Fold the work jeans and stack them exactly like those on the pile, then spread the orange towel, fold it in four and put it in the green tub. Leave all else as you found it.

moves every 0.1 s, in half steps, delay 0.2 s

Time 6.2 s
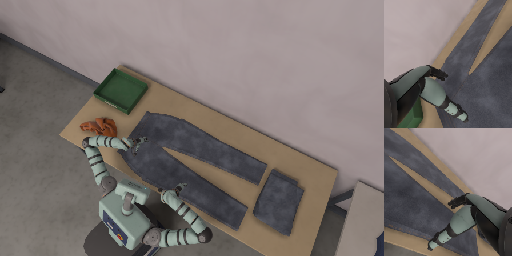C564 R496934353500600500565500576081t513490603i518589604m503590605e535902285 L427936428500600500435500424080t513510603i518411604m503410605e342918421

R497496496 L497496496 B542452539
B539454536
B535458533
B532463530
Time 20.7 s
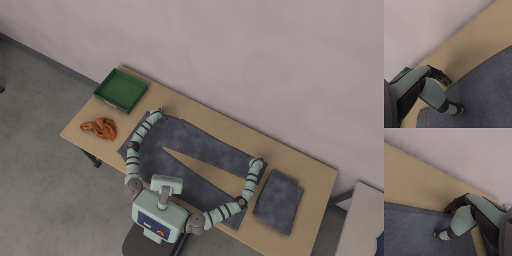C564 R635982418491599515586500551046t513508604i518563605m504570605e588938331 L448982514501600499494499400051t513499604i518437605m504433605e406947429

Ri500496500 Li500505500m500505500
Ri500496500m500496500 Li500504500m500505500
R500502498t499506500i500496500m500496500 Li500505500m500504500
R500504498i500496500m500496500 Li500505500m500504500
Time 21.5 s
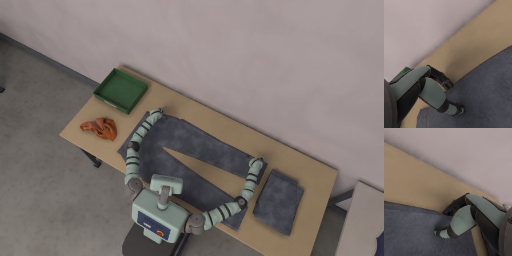C564 R635982418491599515586500551034t514510605i518553605m504562605e588938331 L448982514501600499494499400040t513499604i518448605m504444605e406947429

Ri500495500m500495500 Li500506500m500504500
Ri500495500m500496500 Li500506499m500505500
Ri500495500m500496500 Li500506499m500505500
Ri500494500m500496500 Li500506499m500505500
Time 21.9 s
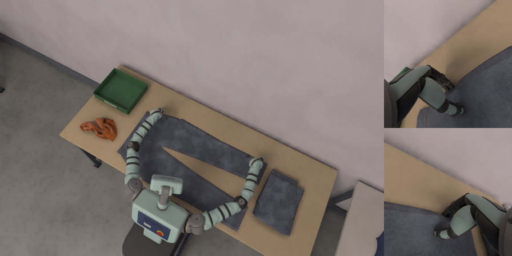C564 R635982418491599515586500551030t514509605i518548605m504557605e587938331 L448982514501600500493500400035t513499604i518454606m504449605e406947429

R500502498i500494499m500496500 Lm500505500
Ri500494498m500496500 Li500504499m500505500
Ri500495498m500496500 Li500503499m500505500
R500504498m500496500 Lm500505500
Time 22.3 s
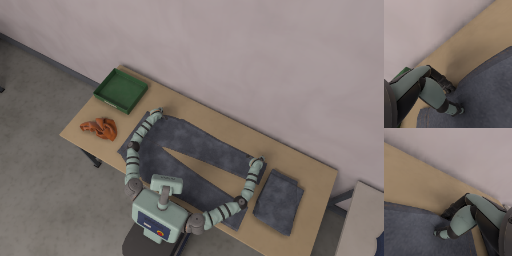C564 R635982418491599515586500551024t514509604i518541605m504552605e587938331 L448982514501600499493499400029t513499604i518460605m504456605e406947429

Ri500499500m500496500 Lm500505500
Rm500496500 L500506498t500490501m500501499
Rm500496500 Lt501477499i499509496m500504497
Rm500496501 Lt502466496i498515492m500507495
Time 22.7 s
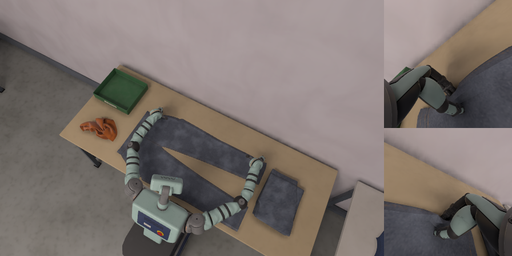C564 R635982418491599515586500551021t514510604i518539604m504547605e587938331 L449982514501600499493499400025t512499604i518461604m504461605e406947429

Rm500496501 L498504500t503464493i498516491m501509495
Rm500496500 Lt502468491i498511493m501508497
Rm500495500 Lt502472490
Rt499507500i500502501m500499501 L496506501t502470490
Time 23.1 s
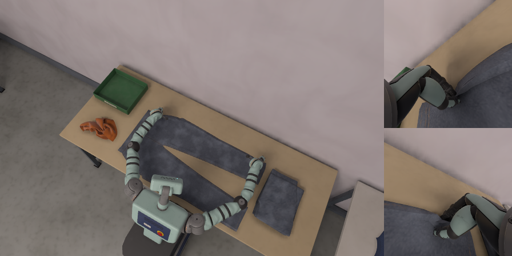C564 R635982418491599515586500551018t514509605i518538604m504542605e587938331 L449982514501600499493499400001t514483604i516471600m504468601e406947429

R498502498t499519498i499494498m500498499
Rt501531493i498486493m500495496 L496504501t502470489
Rt502537488i497481489m500491494
R502502498t501531488m501491495 Lt502470489
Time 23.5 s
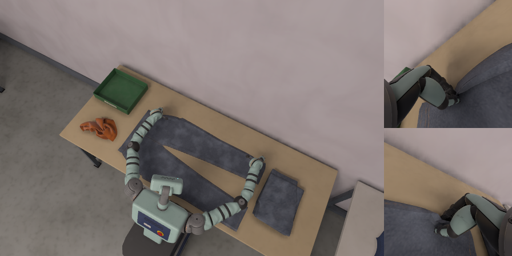C564 R634982418491599515586500551003t515520604i517534602m504538604e587938331 L449982514501600499493500400000t514482604i516471600m504469602e406947429

Rm501492497
Rt501531488
hold
R502504498t501532487
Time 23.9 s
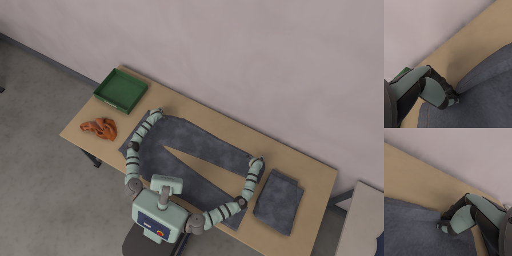C564 R634982418491598515586500551000t515522604i517535603m504534603e588938331 L449982514501600500493500400000t514482604i516471600m504469602e406947429

Rt501532487
hold
hold
Rt501532487
hold
R502502498
hold
R502504498
hold
hold
hold
R502502498
hold
R502504498
Lt502470489
hold
hold
R502502498
hold
hold
R502504498
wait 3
R501496496 L496498499
R499488494 L496490499
R498474492 L495478495
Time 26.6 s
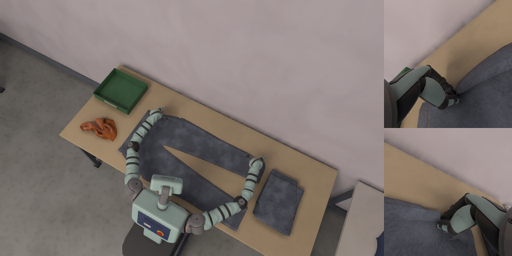C564 R635982418491599515586500551000t516522604i517535603m504534603e588938331 L449981514501600500493500400000t514482604i516470600m504469602e406947429

R496462489 L494464489
R493454485 L491454486t502470489
R492452481 L489452486
R492454479502500500500 L489456484
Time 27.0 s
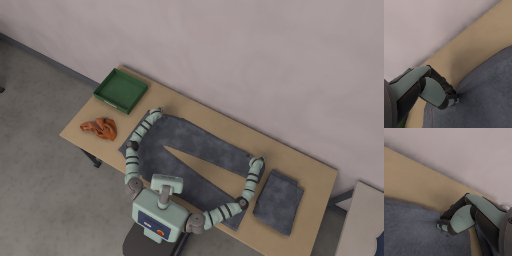C564 R634975417491599515586500551000t516523604i517536603m504534603e589935328 L448975513501600500493500400000t514481604i516470600m504468602e403945429

R492456479 L489456484
R489456478502500500500 L488458482502500500500
R489458476504500497500 L485458479504500499500
R488458472504500497500 L483460475504500497500
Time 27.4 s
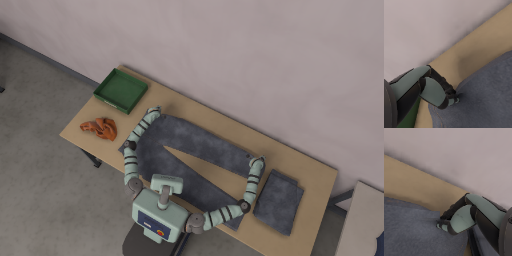C564 R631966413492598516586499551000t516523604i517536603m504534603e591930322 L446967510501600501493501400000t514481604i516470601m504468602e400942428

R488458470504500499500 L482460473504500497500
R485460468504500499500 L482460473504500497500
R483462467504500497500 L482462471
R483464465504500497500 L481464467502500498500
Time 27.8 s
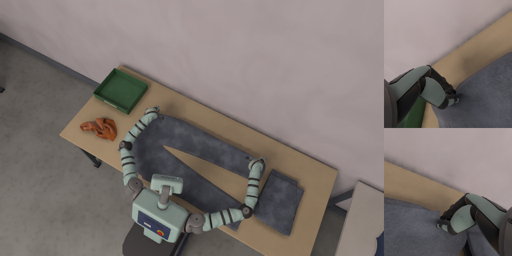C564 R628959407493598519586496551000t516523604i517536603m504534603e592926314 L443959504503600504493504400000t514481604i516470601m504468602e392939426

R482464463 L479464468504500497500
R484468462502500500500 L479468470
R485472468504500499500 L482472471502500500500
R489480476 L485478477502500500500
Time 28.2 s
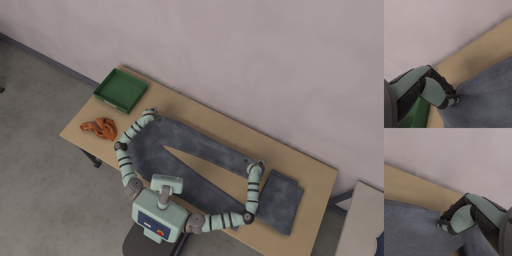C564 R625952400495598521586493551000t516523604i517536603m504534603e593923305 L440952498504600506493506400000t514481604i516470601m504468602e385937424

R492486481 L489484484
R496490489
L495494497
hold
